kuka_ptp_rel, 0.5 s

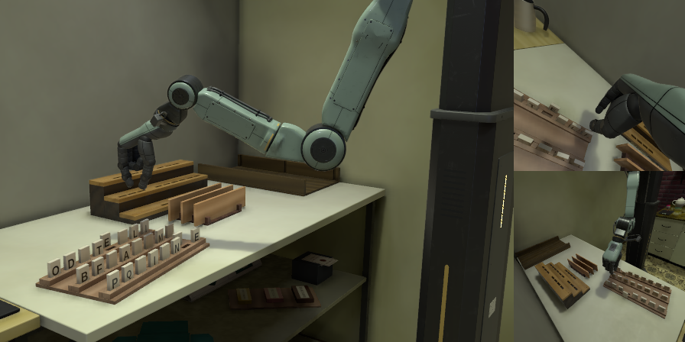R joints -30 15 102 -13 -78 18, 607 278 163, 5 1 -100, 98 19 5, 7, tips 20 37 149, 21 75 150, 8 52 90, -13 48 80. Torso joints 697. Base. Camera -456 1198 477, 59 -78 -20, -80 -60 1

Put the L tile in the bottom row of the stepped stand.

PTP_REL {A1 0.01, A2 -0.14, A3 -0.22, A4 -0.01, A5 0.37, A6 0.08}
GRIP(6.7)
SET_torso({t1 -42.7})
